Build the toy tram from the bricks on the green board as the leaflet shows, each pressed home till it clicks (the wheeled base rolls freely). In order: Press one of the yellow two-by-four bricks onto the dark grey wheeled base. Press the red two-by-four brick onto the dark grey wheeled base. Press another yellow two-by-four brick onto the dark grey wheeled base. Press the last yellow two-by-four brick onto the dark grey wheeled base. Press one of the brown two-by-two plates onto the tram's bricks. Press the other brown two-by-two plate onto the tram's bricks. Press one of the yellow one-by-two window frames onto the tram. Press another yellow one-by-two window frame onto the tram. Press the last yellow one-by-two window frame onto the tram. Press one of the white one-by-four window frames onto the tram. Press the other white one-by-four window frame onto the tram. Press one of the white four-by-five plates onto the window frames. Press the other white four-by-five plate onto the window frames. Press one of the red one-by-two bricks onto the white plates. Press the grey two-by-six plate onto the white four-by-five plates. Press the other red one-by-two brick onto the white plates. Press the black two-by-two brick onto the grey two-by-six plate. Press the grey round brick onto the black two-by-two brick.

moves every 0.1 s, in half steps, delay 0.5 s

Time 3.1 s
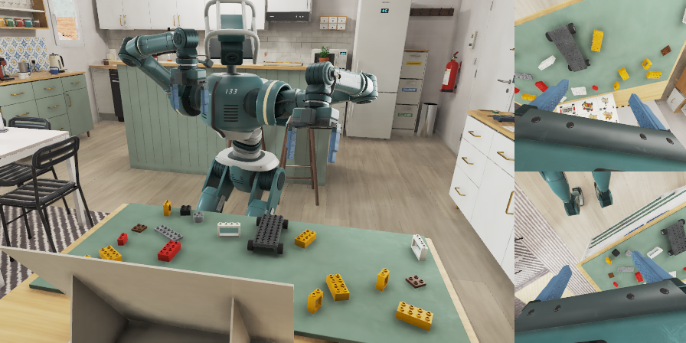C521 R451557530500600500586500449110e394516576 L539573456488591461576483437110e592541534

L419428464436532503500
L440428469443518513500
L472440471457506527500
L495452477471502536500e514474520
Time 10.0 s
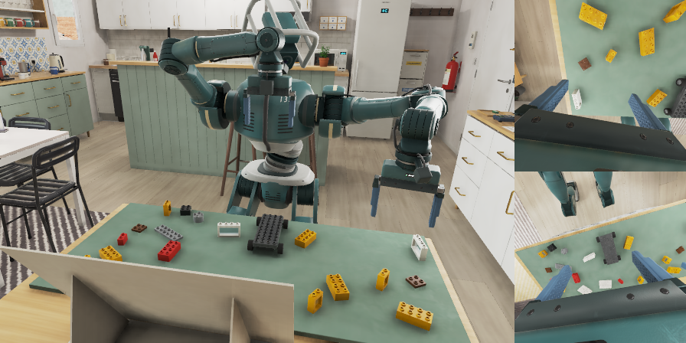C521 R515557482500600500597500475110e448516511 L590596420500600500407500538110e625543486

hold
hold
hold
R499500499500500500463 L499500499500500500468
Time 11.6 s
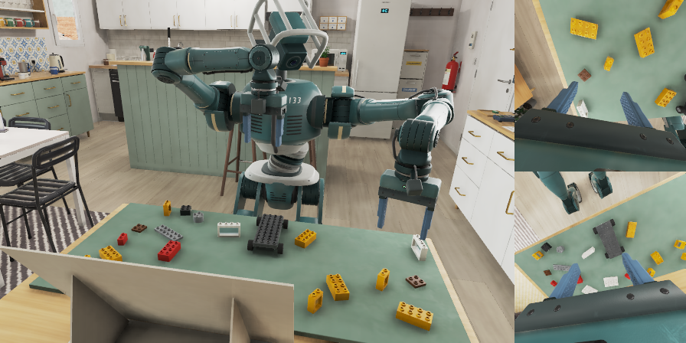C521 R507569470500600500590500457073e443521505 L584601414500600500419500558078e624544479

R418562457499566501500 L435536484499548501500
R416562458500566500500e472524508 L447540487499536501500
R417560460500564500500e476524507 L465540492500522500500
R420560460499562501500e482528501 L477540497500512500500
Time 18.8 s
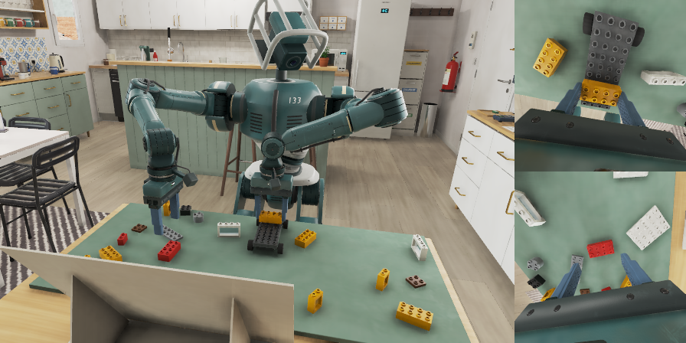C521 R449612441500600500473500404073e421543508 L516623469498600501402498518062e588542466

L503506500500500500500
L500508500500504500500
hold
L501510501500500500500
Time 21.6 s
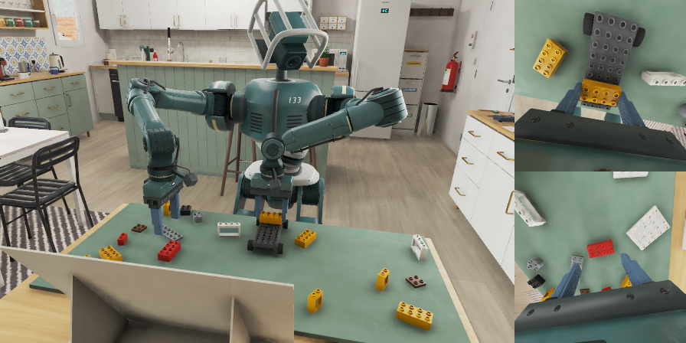C521 R449612441500600500473500404073e421543508 L516622468499600501402498518062e587542466

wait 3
L500506500
L500510500500500503500
L500510500
L500508500
L497506500500498500500
L496504501500496500500
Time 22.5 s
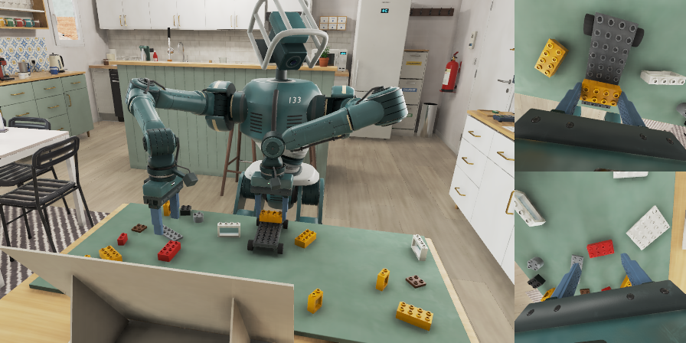C521 R449612441500600500473500404073e421543508 L516622468499600501402498518062e588541467

L499504501500500500500
L500506500500504500500
L500506500500502500500
L500508500500500500500
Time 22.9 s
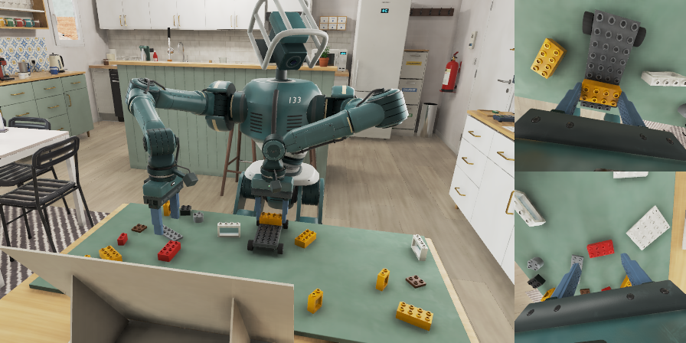C521 R449612441500600500473500404073e421543508 L516624468497600501402497518062e588543466

L499516501
L499524501
L499530501
L499534501
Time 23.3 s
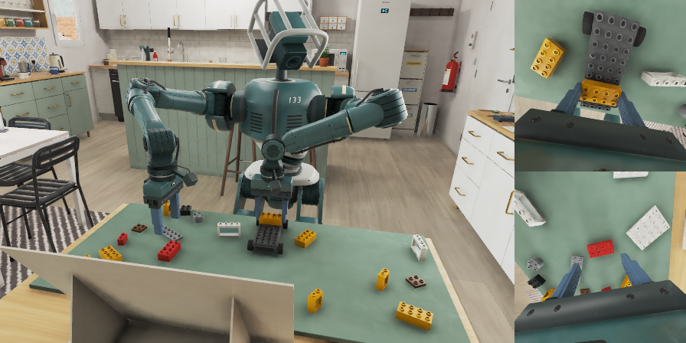C521 R449612441500600500473500404073e421543508 L516624469498600501402498518062e587543466

L500534503
L500532503
L500524503
L500514503
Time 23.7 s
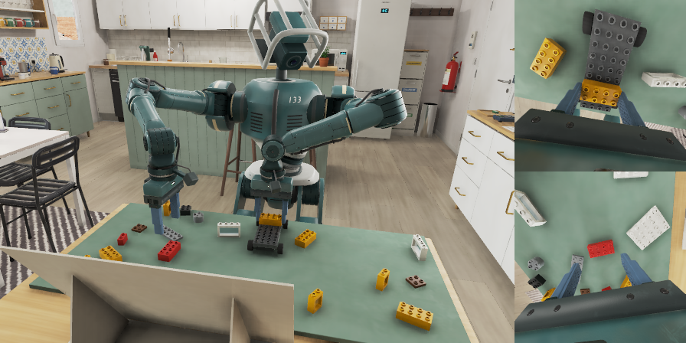C521 R449612441500600500473500404073e421543508 L516625468498600500402498518062e587543466

L500508503
L500504503
L499502501
R500500500
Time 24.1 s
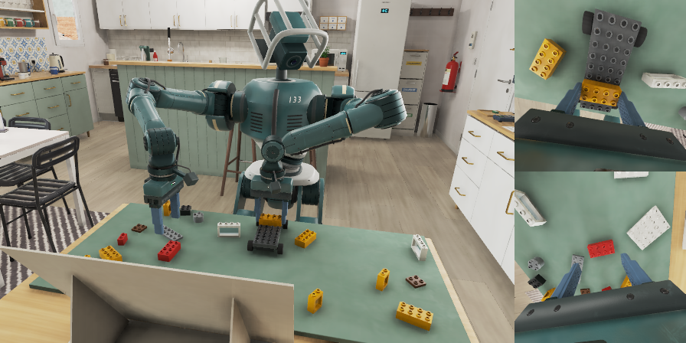C521 R449612441500600500473500404073e421543508 L516625468498600500402498518062e587543466

hold
hold
hold
hold
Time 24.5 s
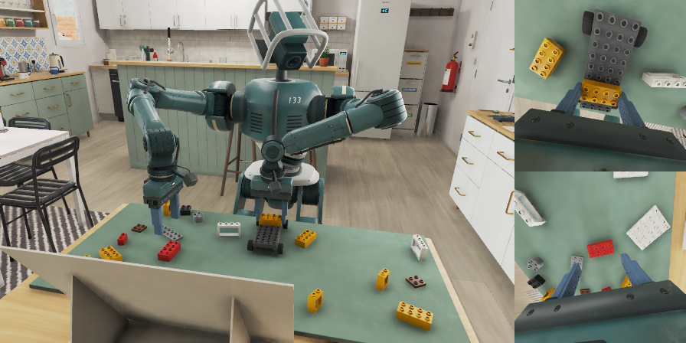C521 R449612441500600500473500404073e421543508 L516625469498600500402498518062e587543466

L499502501501500501512
hold
hold
hold
R500504500 L500496500
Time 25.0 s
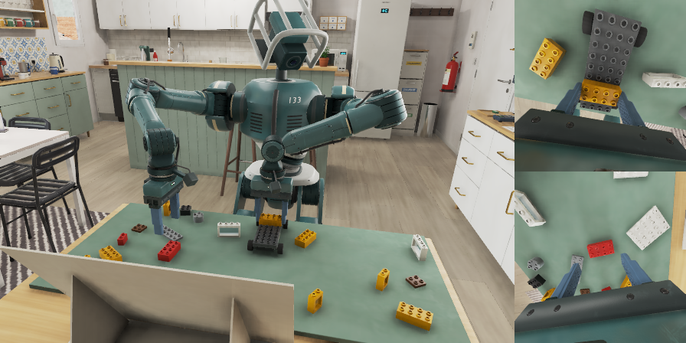C521 R449612441500600500473500404073e421543508 L516625468498600500402498518062e587543466

R500514500 L500486500
R500528500 L501474499
R503544500 L503462497
R503546500 L510458490
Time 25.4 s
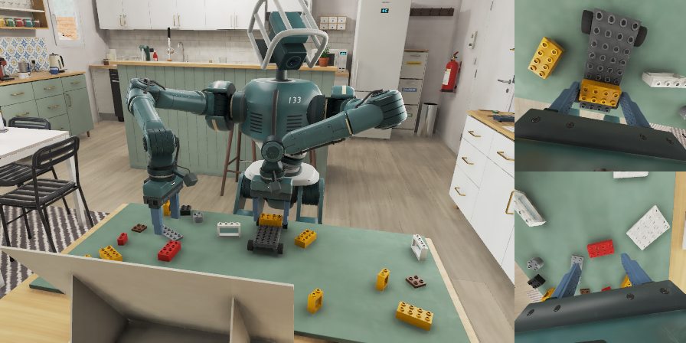C521 R449612441500600500473500404073e421543508 L516625469498600501402497518074e587543466

R500534500497500500500 L523462478
R500520500 L543472461500502500503
R500508500 L559482446500504500500
L572490434500506497500e561500514
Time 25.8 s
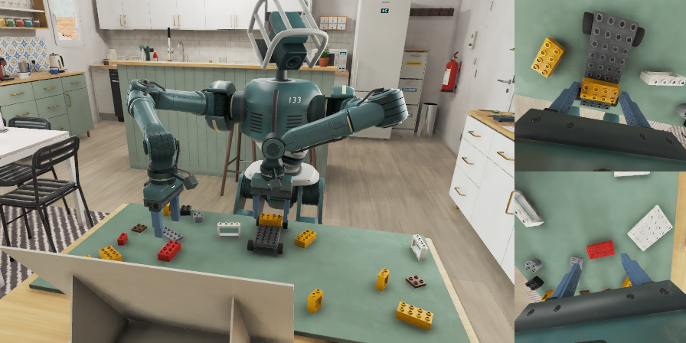C521 R449615441500600500473500404073e421544508 L516622469497600501402497517074e588542466

L578496428500506497500e559504515
L579500427501506499500e559512515
L579502427500506500500e553514515
L579502427499508499500
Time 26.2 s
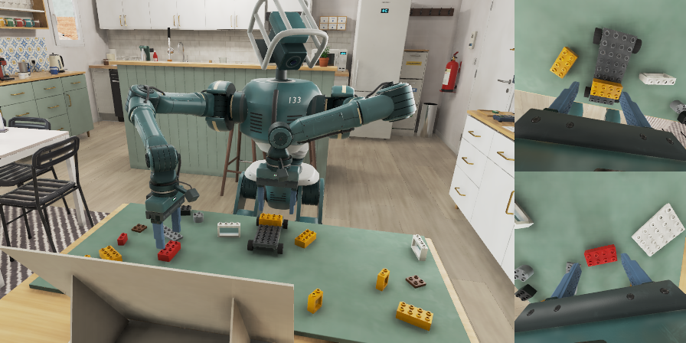C521 R449623441500600499473499404073e421547507 L521614464497600501402497518077e595539468

L579502427499508499500
L580502424500508497500
L580500424500508497500
L579500427499506499500
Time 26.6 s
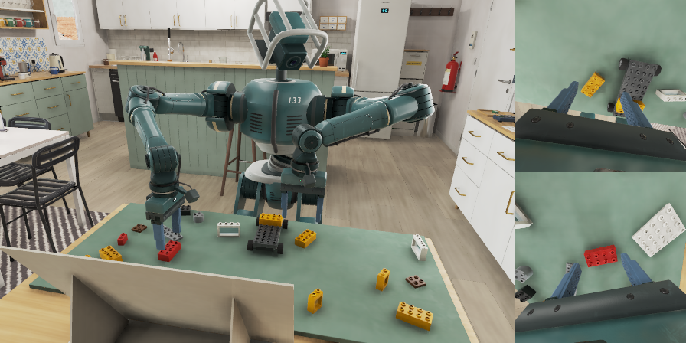C521 R449623441500600499473499404073e421548507 L537613449498600501403498523077e608540471

L579500427499506499500
L579500427499508499500
L577502427
L568502435500504500500
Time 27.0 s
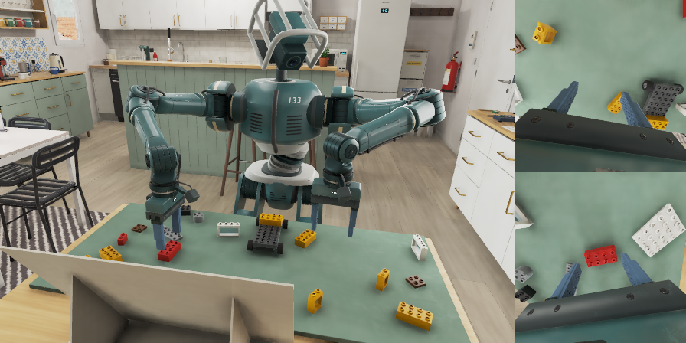C521 R450623441500600499473499404073e421548507 L555613433499600501404499528077e616544474

L555500447
L540500461499502499500
L527500474
L514500486
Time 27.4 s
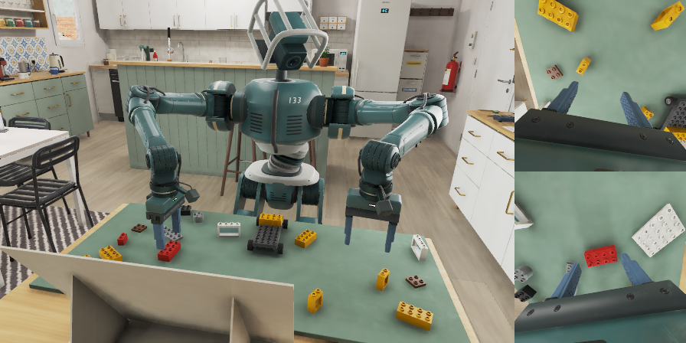C521 R450623441500600499473499404073e421548507 L572613417499600500406499533077e619547475

hold
hold
hold
hold
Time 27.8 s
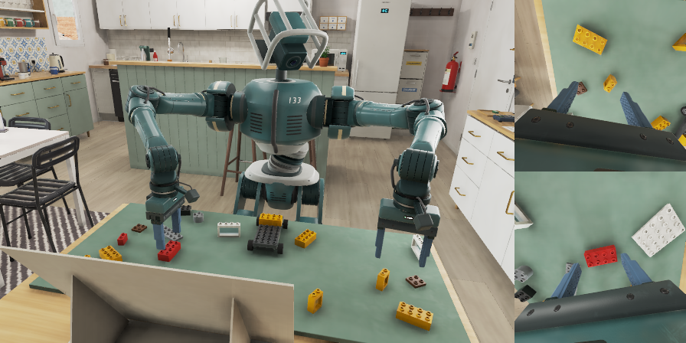C521 R450623441500600499473499404073e421548507 L585613406500600501406499535077e616550473

R500504500
R499510499
R496520498501502499500
R496528498
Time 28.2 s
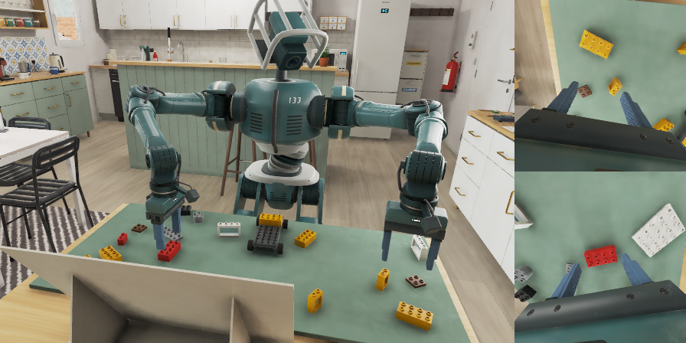C521 R450623441500600499473499404073e421548507 L587613404500600500406500535077e616550473

R499532499
R500532500
R500526500
R500516500
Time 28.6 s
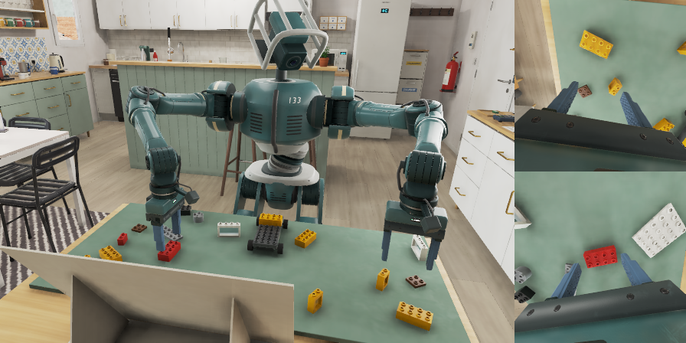C521 R449624440500600499473499404073e421548507 L587613404500600500406500535077e616550473

hold
hold
R500500500500500500479
hold
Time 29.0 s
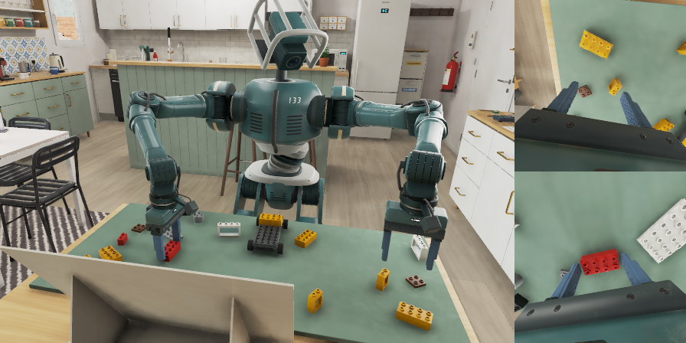C521 R449631440500600500472500404073e421552506 L587613404500600500406500535077e616550473

hold
hold
hold
hold
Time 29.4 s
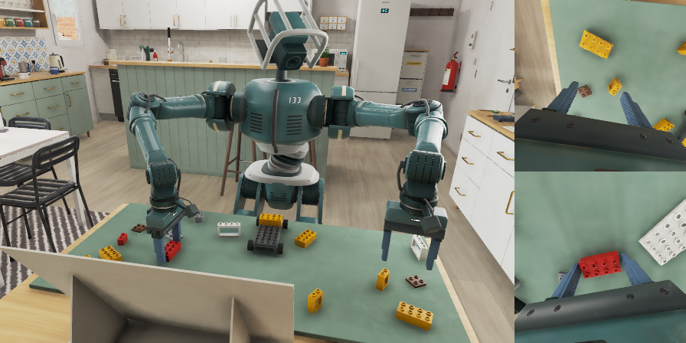C521 R449632440500600500472500404073e421553505 L587613404500600500406500535077e616550473

R500492500
R500480500
R507466502500504500500e501474504
R520458506500508500500
R539456512501518501500
R558460517501530501500
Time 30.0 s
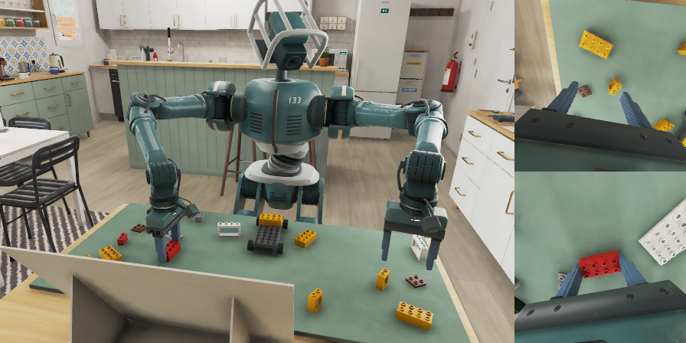C521 R449632440500600500472500404063e421553505 L587613404500600500406500535077e616550473

R575464520500546500500
R583470523501558499500
R587474525501566499500
R591476526500568500500
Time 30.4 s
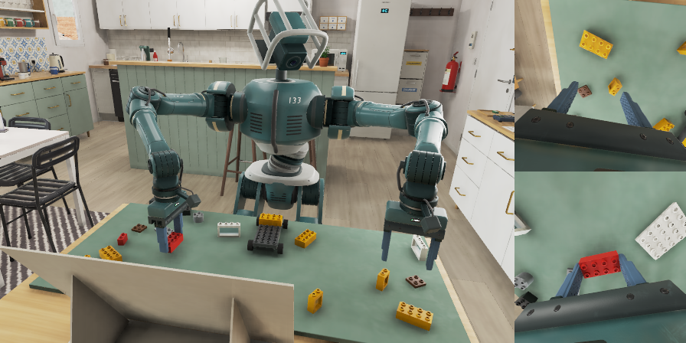C521 R452625441500600500468500405063e421548506 L587613404500600500406500535077e616550473

R594478529500570500500e547460486
R593478528500570500500
R593478528501570499500
R591478526500568497500
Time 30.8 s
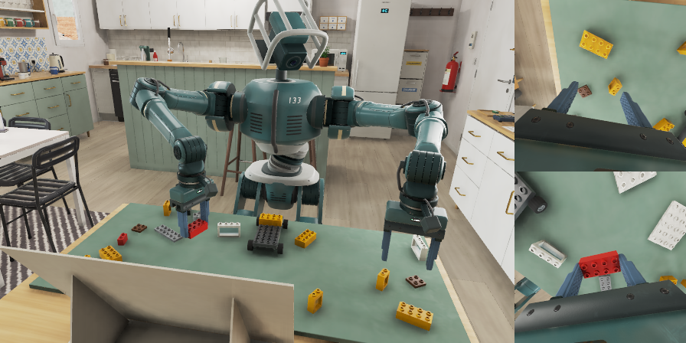C521 R468618446500600500436500423063e426542504 L587613404500600500406500535077e616550473

R587482525500564500500
R580486523500556500500
R572496520500542500500
R562504518500528500500
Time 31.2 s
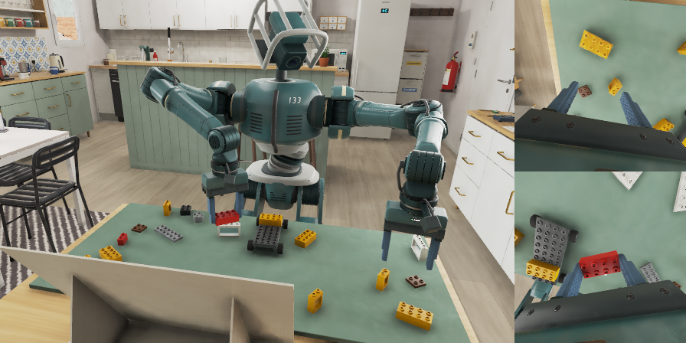C521 R488613452499600500407499464063e436534501 L587613404500600500406500535077e616550473

R542518512500514500500
R525528506500506497500
R510530502
R501522501500500500500
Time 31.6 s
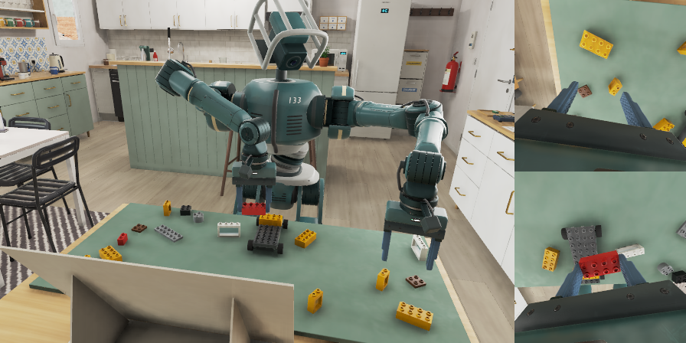C521 R506609457500600500400500507063e448529498 L587613404500600500406500535077e616550473

R500512503
R501504501
hold
hold
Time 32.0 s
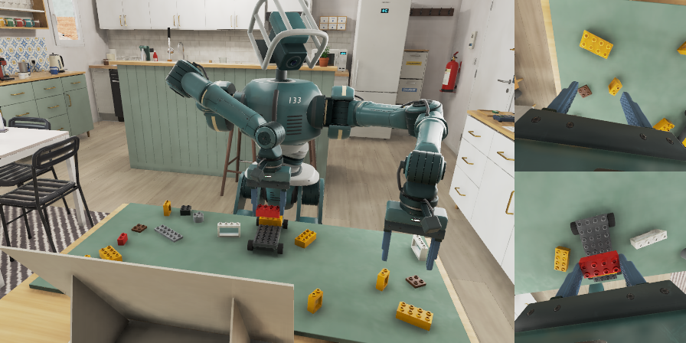C521 R514614459500600500401500517063e456529496 L587613404500600500406500535077e616550473

hold
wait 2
R501502499500502500500
R501502499499504499500
R503502500497504500500
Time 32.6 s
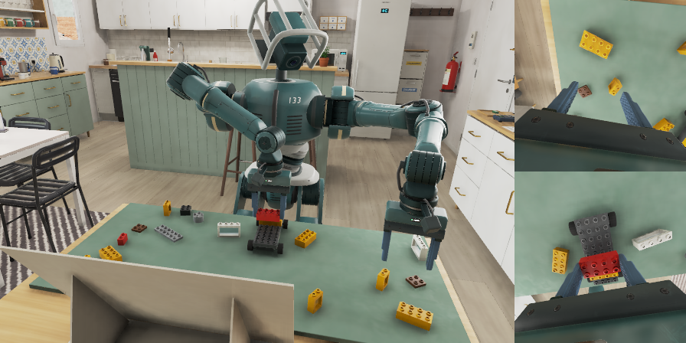C521 R514616459500600500401500517063e456531495 L587613404500600500406500535077e616550473

R501502499
R501510501
R500518500
R499524501
R500524500
R500520500
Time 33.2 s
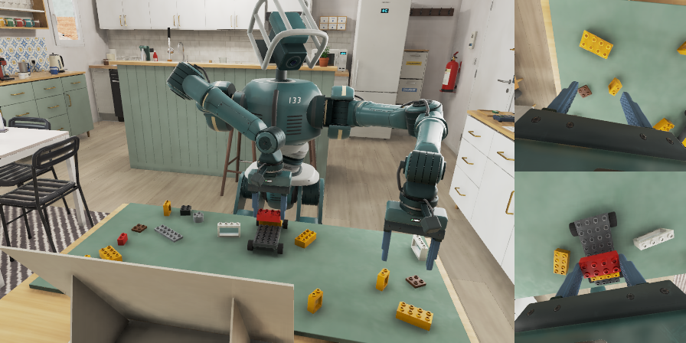C521 R515616459500600499402500519063e457531495 L587613404500600500406500535077e616550473

R499512501
R500506503500502500500
R500504506
R500504503e504494502
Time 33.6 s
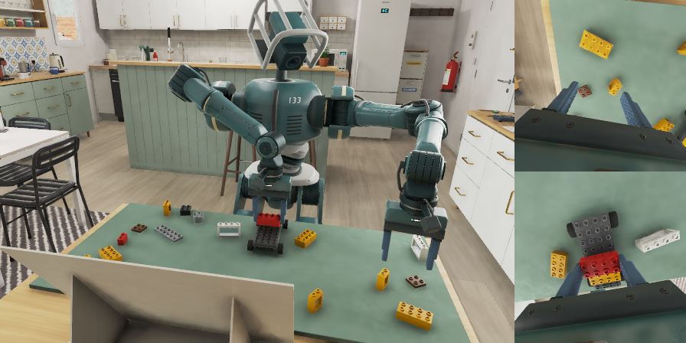C521 R515620459500600499402500519063e457532495 L587613404500600500406500535077e616550473

R500506500
R503504500500498500500
R504504502500496500500
R503504500499500499500
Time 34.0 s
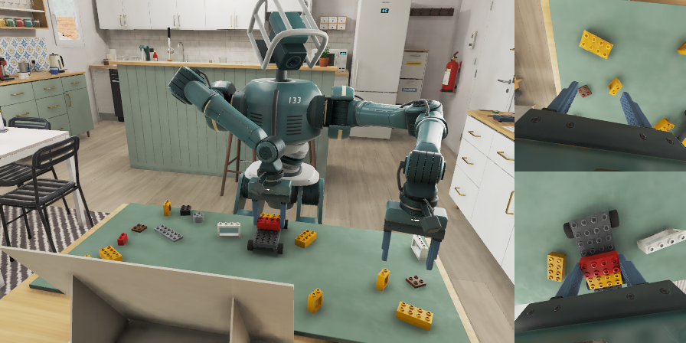C521 R515623460500600499402500520063e458534494 L587613404500600500406500535077e616550473

R499506501499504499500
hold
R500508500501500499500
R500516497
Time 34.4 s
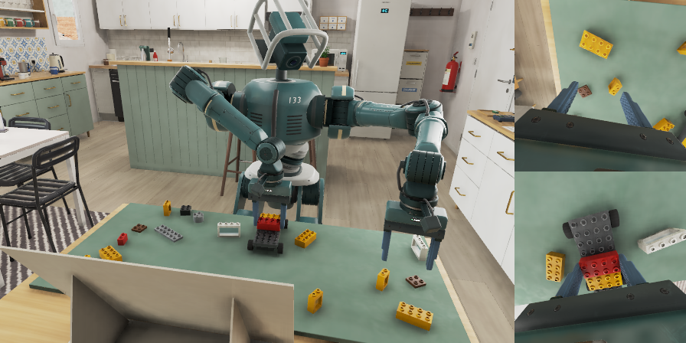C521 R515623460500600499402500519063e459533494 L587613404500600500406500535077e616550473

R500522500
R500530503
R500536500
R500538500
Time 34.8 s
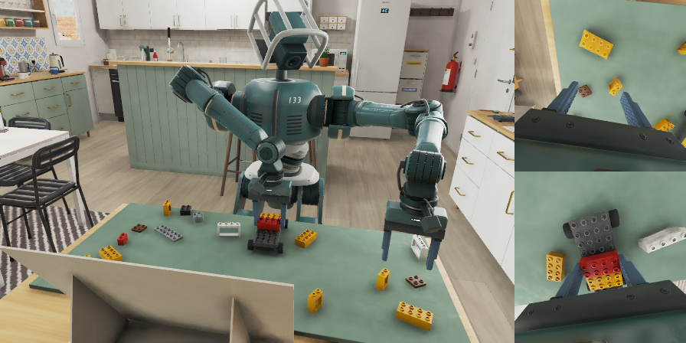C521 R515623460500600499402500521063e459533494 L587613404500600500406500535077e616550473

R500536503
R500528506
R501518504
R500512503
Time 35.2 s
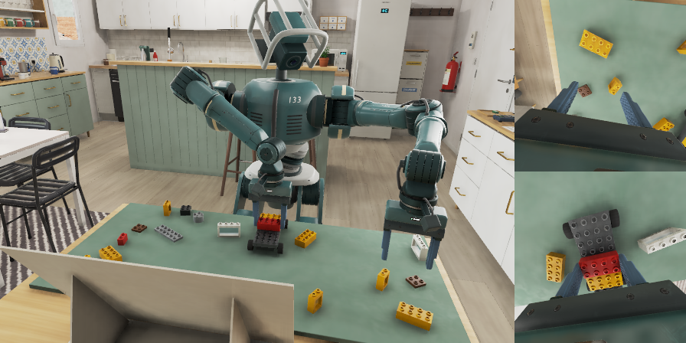C521 R515624460499600499402500520063e459534494 L587613405500600500406500535077e616550473

R500508503
hold
hold
hold
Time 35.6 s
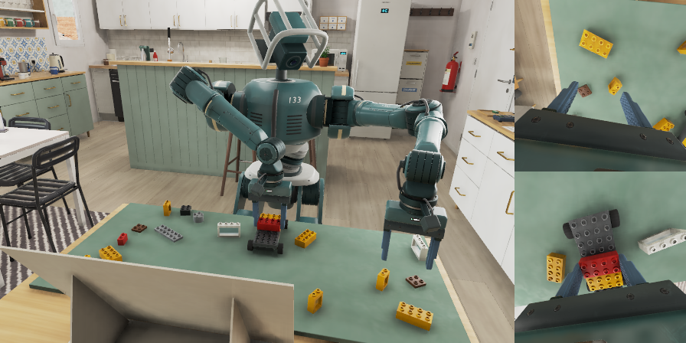C521 R515624459500600498402500520063e459533494 L587613404500600500406500535077e616550473

hold
R500506500
R500502500
R499498501
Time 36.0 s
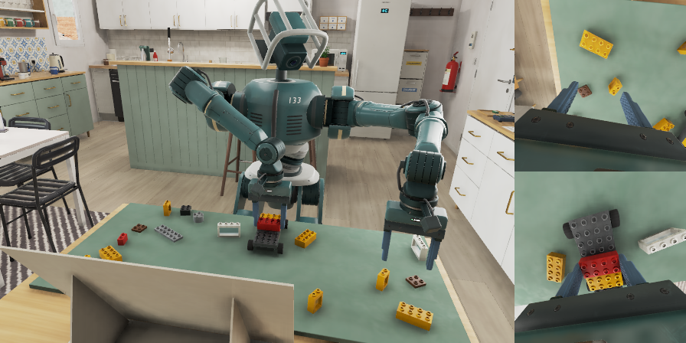C521 R515624460500600499402500520063e458533494 L587613404500600500406500535077e616550473

R499492501
R500490500
R500494500
R500498500
hold
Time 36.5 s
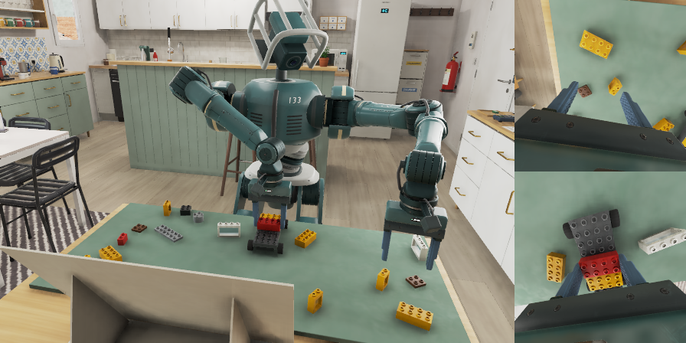C521 R515624460500600499402500520063e458533494 L587613404500600500406500535077e616550473

hold
hold
hold
hold
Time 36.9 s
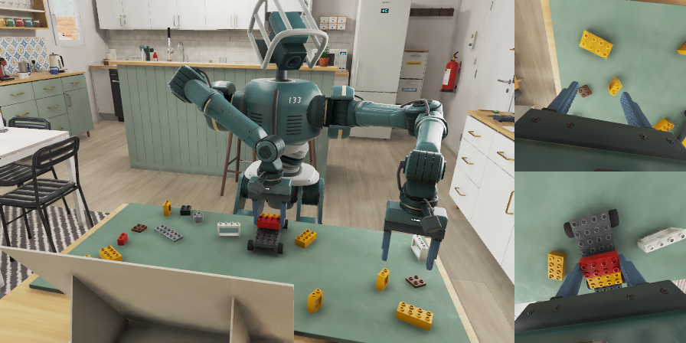C521 R515622460500600499402501520063e458533494 L587613404500600500406500535077e616550473

hold
R501500499499498501500
R500502497497498500500
hold
R499502499497500500500
R501504499
hold
R503502503
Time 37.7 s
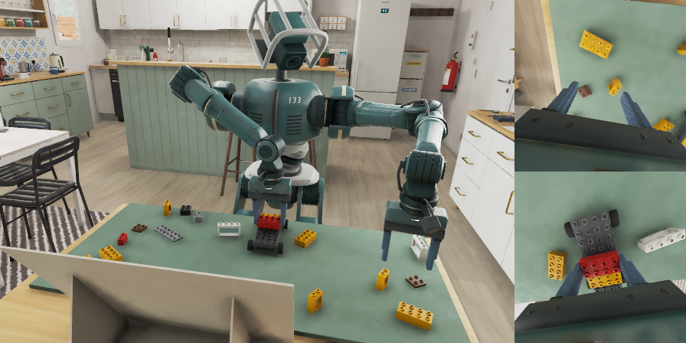C521 R515622460500600498402500519063e458532494 L587613404500600500406500535077e616550473

R501502504
R501504504
R501506501
R499506501500498500500
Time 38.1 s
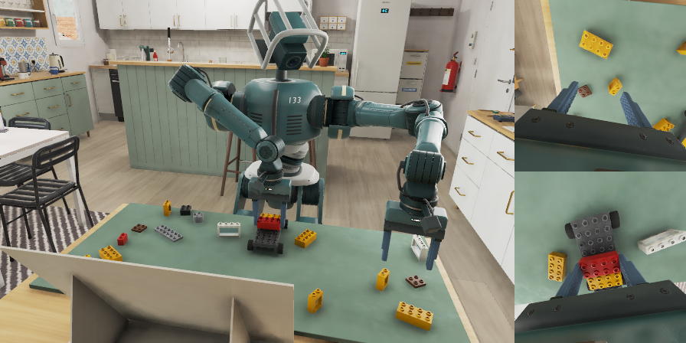C521 R515623459500600497402501519063e458532494 L587613404500600500406500535077e616550473

R496504501500496500500
R499504501500500500500
R501504499500504500500
hold
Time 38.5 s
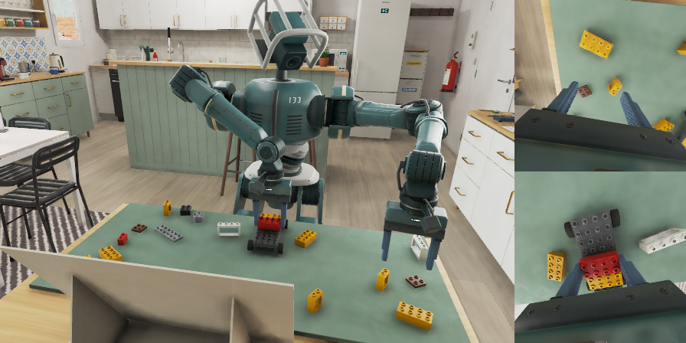C521 R515623460500600497402501519063e458532494 L587613404500600500406500535077e616550473

R500506500500500500500
R500514500
R500522500
R500530503
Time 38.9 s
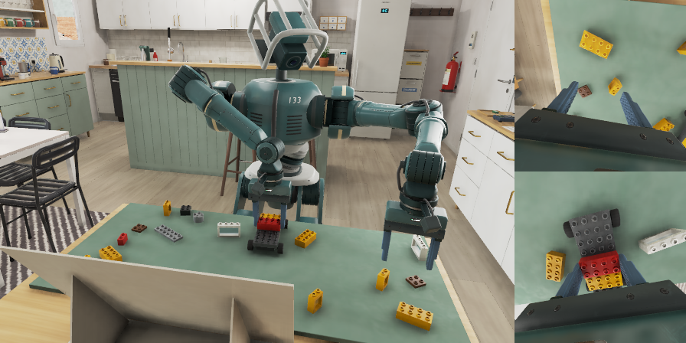C521 R515624460500600497402501519063e458533494 L587613404500600500406500535077e616550473

R500534503
R500532503
R500530503
R500522503
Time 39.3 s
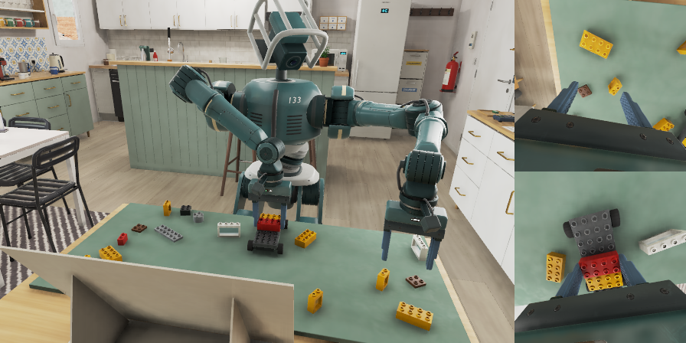C521 R515624460500600496402501519063e458533494 L587613404500600500406500535077e616550473

R500512503
R501506501
R500502500
hold
